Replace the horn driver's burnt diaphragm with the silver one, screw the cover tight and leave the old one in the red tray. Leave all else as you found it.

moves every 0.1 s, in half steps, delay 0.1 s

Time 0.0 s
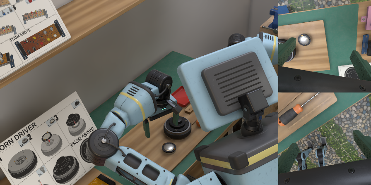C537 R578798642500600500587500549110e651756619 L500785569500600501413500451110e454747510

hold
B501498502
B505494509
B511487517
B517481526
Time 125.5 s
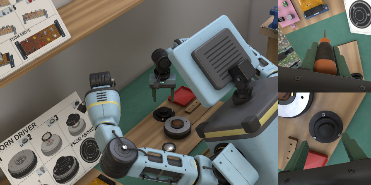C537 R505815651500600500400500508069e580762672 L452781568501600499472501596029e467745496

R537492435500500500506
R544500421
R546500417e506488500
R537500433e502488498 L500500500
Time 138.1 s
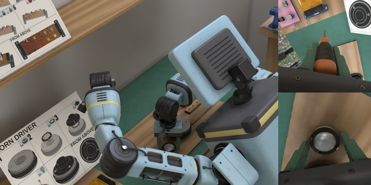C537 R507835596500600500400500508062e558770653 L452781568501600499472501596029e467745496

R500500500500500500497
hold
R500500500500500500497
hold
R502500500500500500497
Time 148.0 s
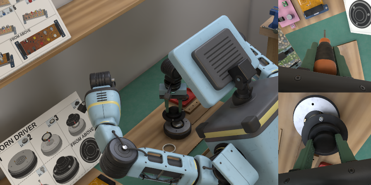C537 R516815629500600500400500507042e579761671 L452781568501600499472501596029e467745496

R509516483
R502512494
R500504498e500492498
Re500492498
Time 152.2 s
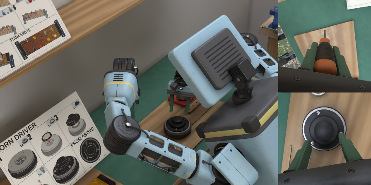C537 R519816630482592466405493531041e600774683 L475782594501600499462502593029e471738521

R507504519469518514466 L567502575502490500500
R507502519469520514500 L567502575500492500500
R507502519467520514500 L568504577500492500500
R506502521467518514500 L568504577500492500500
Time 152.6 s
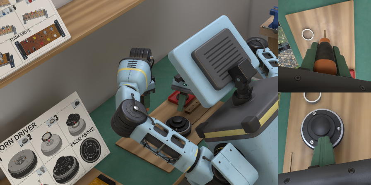C537 R521817635467580450412493546000e613782686 L489783610501600499456501590029e478736537

R504502520469518512500 L567504575502492500500
R504502520469518512500e552528500 L565504573502490500500
R505500518471518512500e550526498 L561504567500492500500
R505500516477514510500e540520497 L546502552500494500500
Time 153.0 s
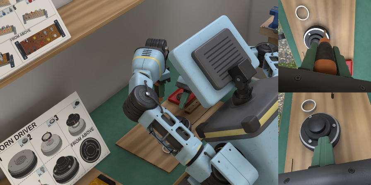C537 R522817639453563438419498559000e625789686 L503784626501600499450501586029e488736554

R505500510483510507500 L531502536
R502500504492504503500 L513500517502498500500
hold
hold
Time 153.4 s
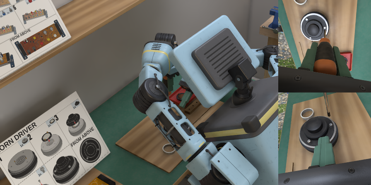C537 R522817641447554435423500563000e628790685 L509784633501600499448501585029e492737558

R500502500500500500500
R498502498 L500504500
R487508485 L500516500
R478514474 L500528498
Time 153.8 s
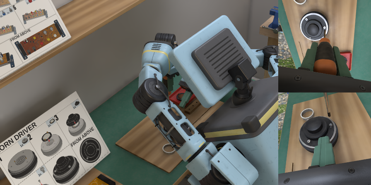C537 R522817641447554435423500564000e627791685 L509785633501600499448501585029e492737558

R478520472 L500530498
R484522479 L500526498
R491524487 L500516500
R496524496
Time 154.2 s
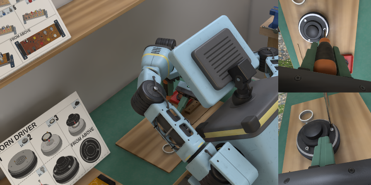C537 R518822635447554435423500563000e623793685 L509791633501600499448501585029e490739558

R500520500 L500500500500500502500
R500516500 L502498500
hold
hold
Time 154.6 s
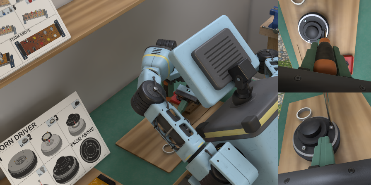C537 R518825635446554435423500564000e623795685 L509791633500600499448500585029e490739558

L498502500
R502510500 L498508500
R500514500 L500516500498508498500
Re500496502 L500512502498548498500
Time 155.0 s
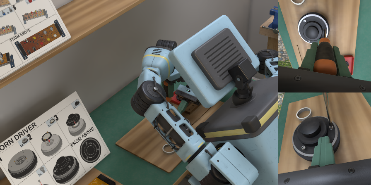C537 R518825635446554435423500564000e623795685 L509792633500600499450501586029e490740558

L500508500498594500500e494516504
L500508500500618498500e490518503
L498508500500622498500
L498508502498622498500
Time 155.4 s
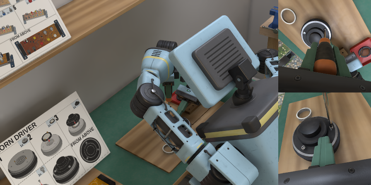C537 R518825635446553435423500564000e623794685 L510793633500600499524501597029e488743559

L498508502498622498500
L498508502500622498500
L500508502500622498500
L500508502500624498500
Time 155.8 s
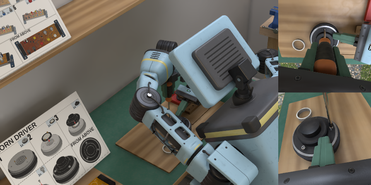C537 R518825635446553435423500564000e623794685 L509793633499600499591501542029e486748560

L500508502500624498500
L498508502500622498500e492516499
L500508502500624498500e492514497
L500508502500624498500
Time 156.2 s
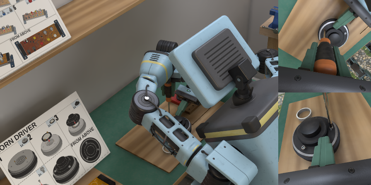C537 R518825635446553435423500564000e623794685 L509793633499600500590501455029e485751561

L500508504500624498500
L500508504500624496500
L500508504500622496500
L502508502500622496500
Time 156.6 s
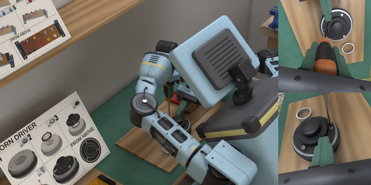C537 R518825635446553435423500564000e623794685 L509793633499600500521500402029e484755562

L502508502500622498500
L502508502500622498500
L500508502500620496500
L500508502498618496500
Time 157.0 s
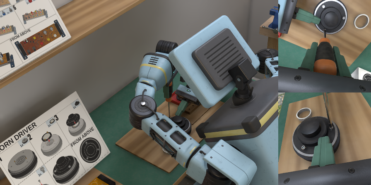C537 R518825635446553435423500564000e623794685 L509793633500600500438500422029e484758562

L502508502498614496500e500508502
L502508502500578498500
L502508502500534498500
L500508502
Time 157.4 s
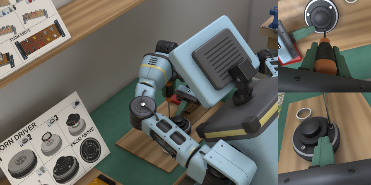C537 R517825635446553435423500564000e623794685 L509793633500600500406500467029e484759563

hold
hold
L500500502
L498492502500492498500e502486498
L498490502500450498500e502480494
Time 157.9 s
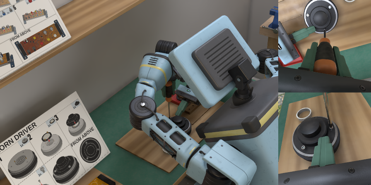C537 R517825635446553435423500564000e623794685 L509792633500600500406500466029e484758563

R502514498 L498494500500404498500
L500498500500384500500
L500500500500380502500
L500500500500380502500
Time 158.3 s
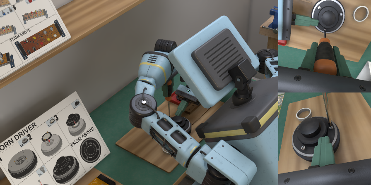C537 R517825635446553435423499564000e623794685 L509791633500600500458500409029e485755562

L498500502500380500500
L498500502500378500500
L500500502500378500500e504480494
L500500500500380502500
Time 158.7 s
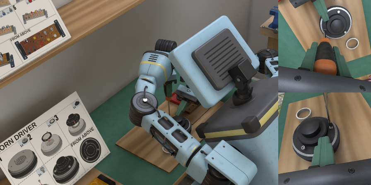C537 R517825635446553435423499564000e623794685 L509791633500600500544500410029e485752561

L500500500500380502500
L500500500500378500500
L500500502500378500500
L498500502500378502500e508478495
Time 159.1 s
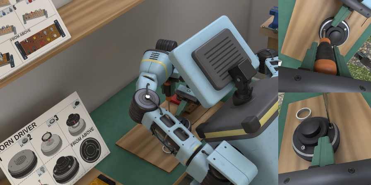C537 R517825635446553435423499564000e623794685 L509791633500600500598500479029e486748560

L498500500500380502500
L500500500500378502500
L500500500500378500500
L500500502500380500500e513474493
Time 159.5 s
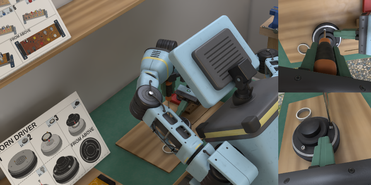C537 R517825635446553435423499564000e623794685 L510791633500600499578501563029e488744559

L498500500500380502500
L498500500500378502500
L500500502500378500500
L500498502500380500500
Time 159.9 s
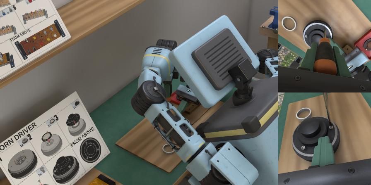C537 R517825635446553435423499564000e623794685 L509791633500600499499501600029e491738558

L500502500500388500500
L500508500500428500500
L500516500498480500500
L498512502500546500500
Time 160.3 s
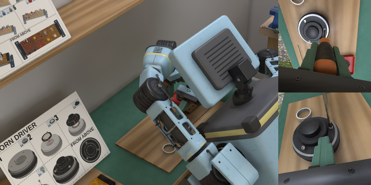C537 R517825635446553435423499564000e623794685 L509792633500600499449501586029e493736558

L498510500500596500500
L498508500498618498500e486522503
L498508502498622498500
L498508502500622498500
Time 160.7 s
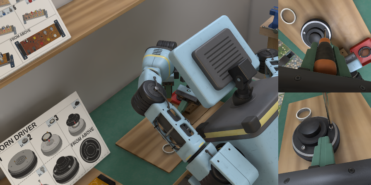C537 R517825635446553435423499564000e623794685 L510793633500600499524501597029e490740559

L498508500500622498500
L498508502500624498500
L498508502500624498500
L498508502500618498500
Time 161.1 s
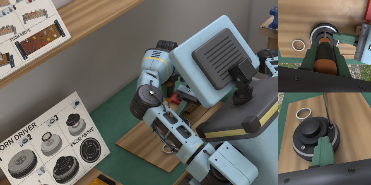C537 R517825635446553435423499564000e623794685 L509793633499600499591501542029e487745560

L498508502500612498500e494510500
L498508502500612498500e494506496
L498508502500618498500e492514499
L498508502500622498500e490522501
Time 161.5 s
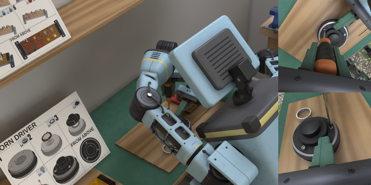C537 R518825635446553435423499564000e623794685 L509793633499600500592501461029e486747560

L498508502500622498500e490524503
L500508502500624498500e492522503
L500508502500624498500
L500508502500624498500
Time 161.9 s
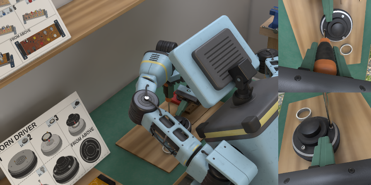C537 R518825635446553435423499564000e623794685 L509793633499600500527500404029e485751561

L498510502500622496500
L498510502500624496500
L500510502500624498500
L500510502498624498500
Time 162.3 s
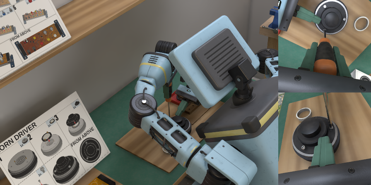C537 R518825635446553435423499564000e623794685 L509793633500600500442500419029e484755561

L500510502498622498500e500510504
L500510502498586498500e498510500
L500510502500540498500e498508502
hold
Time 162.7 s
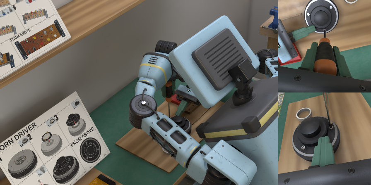C537 R518825635446553435423499564000e623794685 L509793633500600500406500467029e484756562

hold
L498498500
L498490500500492498500
L498488500500450500500e506470494
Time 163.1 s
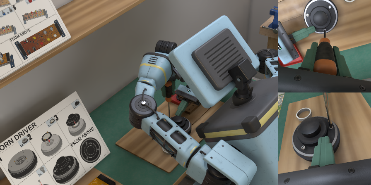C537 R518825635446553435423500564000e623794685 L509792633501600500406501466029e484756562

L500494502500406500500e509462493
L500498502500384500500
L498500502500378500500
L498500500500378500500
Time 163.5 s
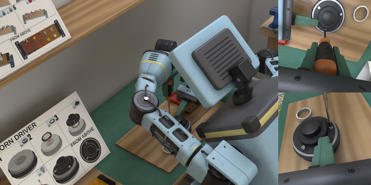C537 R517825635446553435423499564000e623794685 L509791633501600500458500409029e486750560

L498500502500380502500
L500500500500380502500e508476495
L500500500500380500500
L500500502502386500500
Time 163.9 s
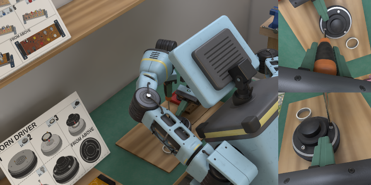C537 R518825635446553435423499564000e623794685 L509791633500600500544500410029e487746559

L498500502500390500500
L498500500500390502500
L498500500500384502500
L500500502500380500500
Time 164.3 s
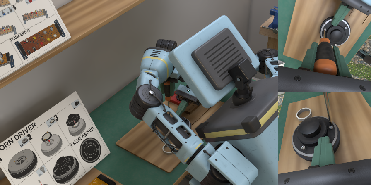C537 R518825635446553435423499564000e623794685 L509791633499600500596501471029e488743559

L500500502500378500500
L498500500500378502500
L500500500500380502500
L500500500500380500500
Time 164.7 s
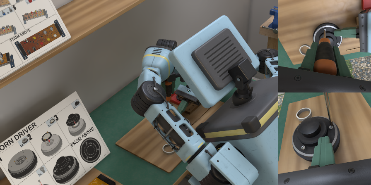C537 R517825635446553435423499564000e623794685 L509791633499600499582501558029e491739558

L500500502500380500500e518474495
L498500500500378500500
L500500500500378502500
L500500500500380502500
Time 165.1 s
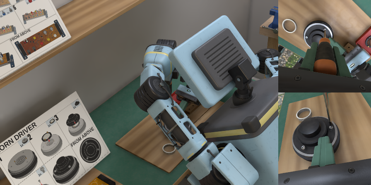C537 R517825635446553435423499564000e623794685 L509791633500600499506501600029e495733557

L500500502500380500500
L498506502500414500500
L498516500
L500516500498528500500e472534504
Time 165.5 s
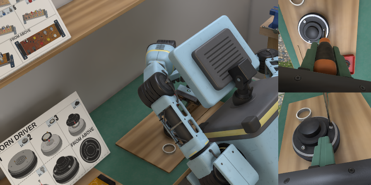C537 R517825635446553435423499564000e623794685 L510793633500600499448500586029e497730557

L498508500498584498500e453556507
L496508500498614498500e461552507
L498506500498622498500e476536502
L498506500500624498500
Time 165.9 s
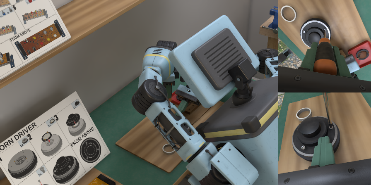C537 R518825635446553435423499564000e623794685 L510793633499600499518501598029e490740558

L498506502498622498500
L498506502498622498500
L498506502500624498500
L498506500500618498500
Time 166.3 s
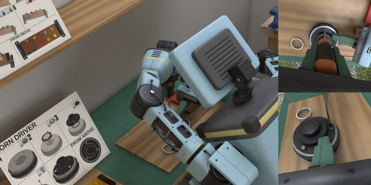C537 R518825635446553435423499564000e623794685 L509793633499600499588501548029e488745560

L498506500500612498500e492512499
L498506502500612498500
L498506502500618498500e494512502
L498506502500622498500
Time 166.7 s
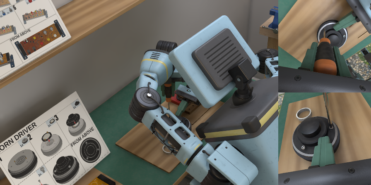C537 R518825635446553435423499564000e623794685 L509793633499600500595500468029e486747560

L498506502500624498500
L498506502500622500500
L498506502500624498500
L498506502500624498500
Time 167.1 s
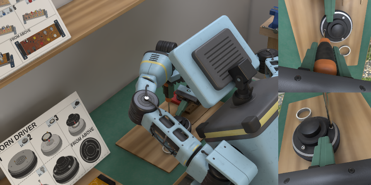C537 R518825635446553435423499564000e623794685 L509793633500600500533500406029e485752561

L498508502500622498500e496512502
L500508502500622498500e496514502
L500508502500624498500e496518504
L500508502500624498500
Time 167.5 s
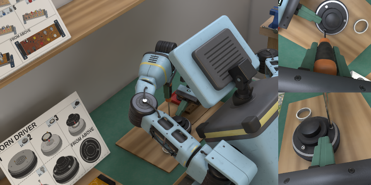C537 R518825635446553435423499564000e623794685 L509793633500600500448500415029e484754561

L498508502500624498500
L498508502500600498500
L500508502500552498500
L500508502500518500500
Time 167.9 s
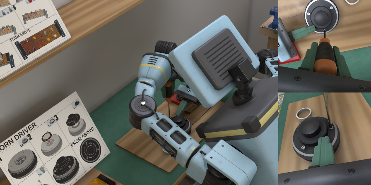C537 R518825635446553435423499564000e623794685 L509793633501600500406500466029e484757562

hold
hold
L498498502
L498490502500492498500e502486496
L498488500500450500500e507466492
